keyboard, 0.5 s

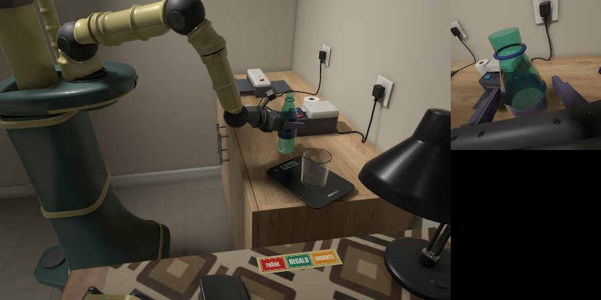R 207 457 925, 85 31 43, 46 0 -89, 92. Camera 1377, -2 52 85, 100 4 0

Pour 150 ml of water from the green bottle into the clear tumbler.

> d7 f3 w3 x16
